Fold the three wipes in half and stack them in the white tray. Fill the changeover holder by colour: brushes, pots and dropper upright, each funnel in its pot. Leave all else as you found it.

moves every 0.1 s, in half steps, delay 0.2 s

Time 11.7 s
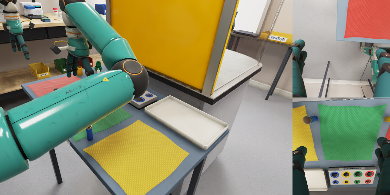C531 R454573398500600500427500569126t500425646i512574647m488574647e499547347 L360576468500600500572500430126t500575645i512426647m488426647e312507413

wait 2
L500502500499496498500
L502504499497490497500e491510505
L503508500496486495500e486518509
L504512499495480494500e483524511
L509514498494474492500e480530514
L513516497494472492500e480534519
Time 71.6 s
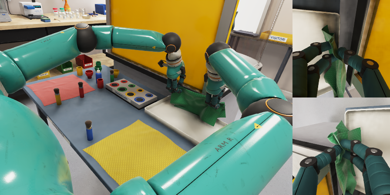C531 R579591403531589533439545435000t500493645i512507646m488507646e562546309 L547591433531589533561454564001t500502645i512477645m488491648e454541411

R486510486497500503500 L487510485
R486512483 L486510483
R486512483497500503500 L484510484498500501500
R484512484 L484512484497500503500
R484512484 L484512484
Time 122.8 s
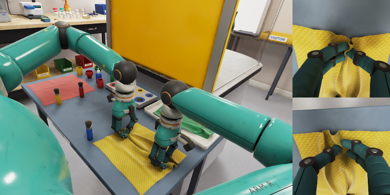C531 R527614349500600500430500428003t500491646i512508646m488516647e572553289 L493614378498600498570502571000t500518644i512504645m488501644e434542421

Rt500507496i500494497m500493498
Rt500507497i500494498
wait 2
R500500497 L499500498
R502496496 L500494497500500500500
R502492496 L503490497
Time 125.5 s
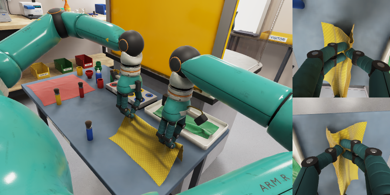C531 R530592350500600500431500428000t500495645i512507647m488509645e571542287 L497591380500600500569501572000t500516644i512503645m488502645e433531418

R506476508 L509474508
R509476508 L509476511
R509474511 L510476512502500499500
R510474512e495486504 L510476512
R510476512e494484505 L510476512
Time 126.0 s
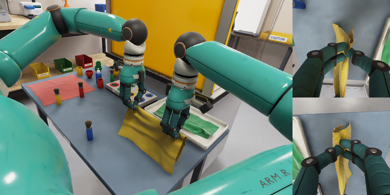C531 R532584352500600500431500428000t500495645i512507647m488509645e570538289 L499584382500600500569500572000t500516644i512503645m488502645e434528417

R512478514e494484505 L510476512
R510478512e494488508 L510478512
R506486508 L506486508
hold
hold
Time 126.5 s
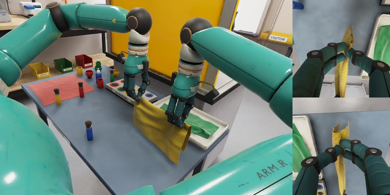C531 R535578355500600500431500428000t500495645i512507647m488509645e569535290 L502577385500600500569500572000t500516644i512503645m488502645e435527416

hold
hold
hold
hold
hold
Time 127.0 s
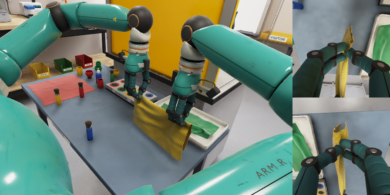C531 R535578356500600500431500428000t500495645i512507647m488509645e569535290 L502577385500600500569500572000t500516644i512503645m488502645e435526416

hold
hold
hold
hold
hold
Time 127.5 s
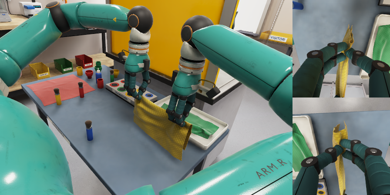C531 R535578356500600500431500428000t500495645i512507647m488509645e569535290 L502577385500600500569500572000t500516644i512503645m488502645e435526416

hold
hold
hold
hold
hold
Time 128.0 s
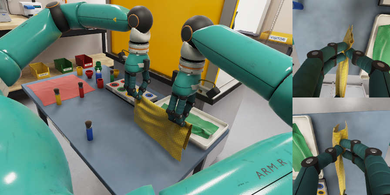C531 R535578356500600500431500428000t500495645i512507647m488509645e569535290 L502577385500600500569500572000t500516644i512503645m488502645e435526416

R513494513502500499500 L512494514502500499500
R525488526503500497500 L525490526503500497500
R530488532505500496500 L528490531505500496500
R530490532506500495500 L527490529505500496500
R530490532506500495500 L527490529506500495500
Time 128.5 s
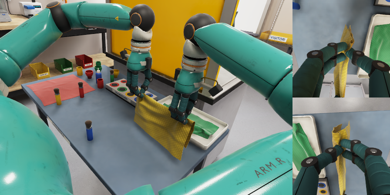C531 R538577358501600501431501428000t500495645i512507647m488509645e568535291 L505576388501600501569498572000t500516644i512503645m488502645e436526415

R528490531505500496500 L527492529506500495500
R528492531503500495500 L527492529505500496500
R527492529503500495500 L526494528505500496500
R527494529506500495500 L526494528506500495500
R526496528506500495500 L524496529506500495500
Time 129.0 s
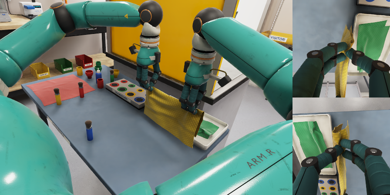C531 R547574368506600506431508428000t500495645i512507647m488509645e566535296 L513573397505600506569492572000t500516644i512503645m488502645e440527414

R526498528505500496500 L525496526505500496500
R526498528505500496500e493496511 L525498526505500496500
R526498528506500495500e493494511 L525500526503500495500
R525498526506500495500e493496514 L525502526505500493500
R525500526505500496500 L523502525506500495500
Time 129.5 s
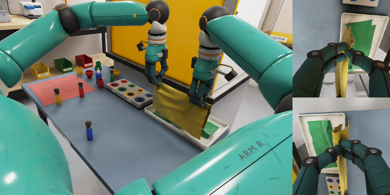C531 R554573376509599510432514428000t500495645i512507647m488509645e564534299 L520572405509599510568486572000t500516644i512503645m488502645e443527413

R523502528505500496500 L523502525505500496500
R525502526505500493500 L523502528505500496500
R523502525505500493500 L522502526506500495500
R523500525506500495500 L522502523506500495500
R525502526506500495500 L523502525506500495500
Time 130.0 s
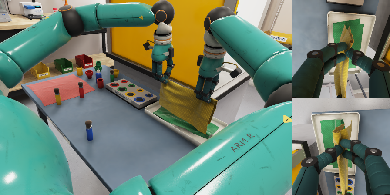C531 R561573382513598514432519429000t500495645i512507647m488509645e563535303 L526572411513598514568481571000t500516644i512503645m488502645e446528412

R523504525505500496500 L523504525505500496500
R522504526505500496500 L522504523505500496500
R523504525506500495500 L521504525506500495500
R522504523506500495500 L522504523505500493500
R522504523505500496500 L521504522503500495500
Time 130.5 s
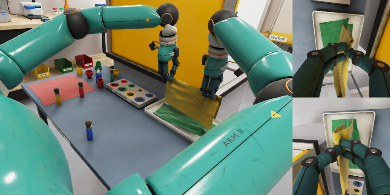C531 R568573390518597519433526430000t500495645i512507647m488509645e561536307 L533573419517597519567474570000t500516644i512503645m488502645e450530410

R522506523503500495500 L521506522506500495500
R522508523506500495500 L521508525506500495500
R521508525506500495500 L521508522505500496500
R521508522505500496500 L521508522505500496500
R521510522505500496500 L519510523506500495500
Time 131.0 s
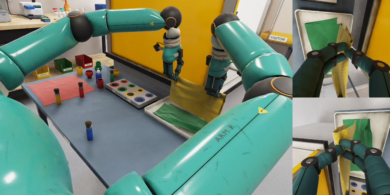C531 R573575396521595523435531431000t500495645i512507647m488509645e559537310 L539574424522595523566469569000t500516644i512503645m488502645e453532409

R521510522505500493500 L518512521506500495500
R518510521505500493500e492502509 L518510519505500496500
R510506512e494496505 L512506511503500497500
L504502505e500494497
hold
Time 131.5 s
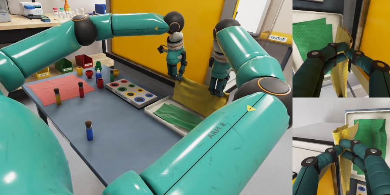C531 R579577402526593526436537433000t500495645i512507647m488509645e556539314 L544577430525593527565463567000t500516644i512503645m488502645e456534407

R500498500
hold
hold
R500498500
hold
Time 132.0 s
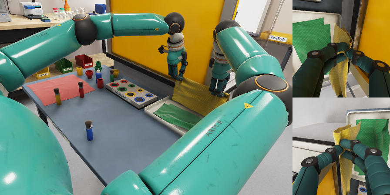C531 R579578403526593527436537433000t500495645i512507647m488509645e556538314 L545577431526593527564463567000t500516644i512503645m488502645e457533407

hold
hold
hold
hold
hold
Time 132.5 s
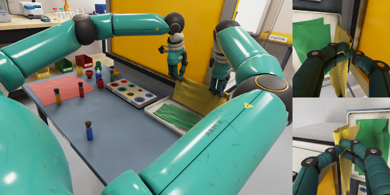C531 R580578403526593527436537433000t500495645i512507647m488509645e556538314 L545577431526593527564463567000t500516644i512503645m488502645e456533407

hold
hold
hold
hold
hold
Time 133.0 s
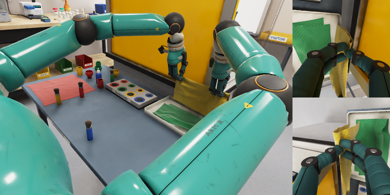C531 R579578403526593527436537433000t500495645i512507647m488509645e556538314 L545577431526593527564463567000t500516644i512503645m488502645e456533407

R503508503 L499506498
R504514505 L497512497
R504516505 L497516497
R504516502 L497514497
R503518500 L496516495
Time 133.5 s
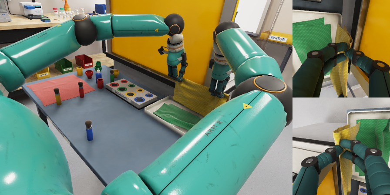C531 R580579403526593527436537433000t500495645i512507647m488509645e556539314 L544578430526593527564463567000t500516644i512503645m488502645e456534407

R500516500 L493516495
R499516498 L493516495
R496516495 L495516494
R494516492 L494518492
R492516491 L494518492
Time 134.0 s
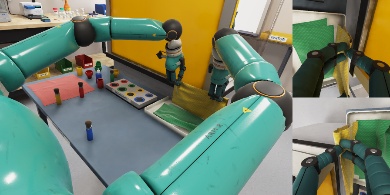C531 R580583404526593527436538433000t500495645i512507647m488509645e557541314 L543583429526593527564462567000t500516644i512503645m488502645e454535409

R491518489 L492518494
R491518489 L491516492
R489516491 L491516492497500500500
R488516489500500503500 L492518491
R488516486498500504500 L491518489498500501500
